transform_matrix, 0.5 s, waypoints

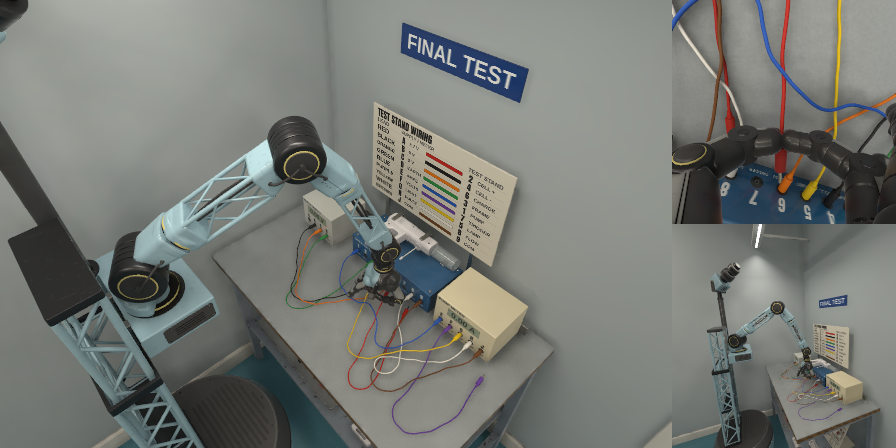R 657 -268 64, 4 1 -100, -34 94 0, 0, tips 0 -13 158, 30 107 170, 0 7 160, -30 108 170. Camera -34 -911 1326, 45 56 -69, 76 -65 -4
matrix: -0.940 -0.338 0.040 0.657 -0.337 0.941 0.012 -0.268 -0.042 -0.002 -0.999 0.064; gripper: 0.000; thumb: 0.000 -0.013 0.158; index: 0.030 0.107 0.170; middle: 0.000 0.007 0.160; ring: -0.030 0.108 0.170

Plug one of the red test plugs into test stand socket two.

matrix: -0.999 -0.044 0.021 0.645 -0.044 0.999 -0.001 -0.296 -0.020 -0.002 -1.000 0.141; thumb: 0.000 -0.005 0.153; index: 0.030 0.096 0.176; middle: 0.000 -0.005 0.152; ring: -0.030 0.096 0.176
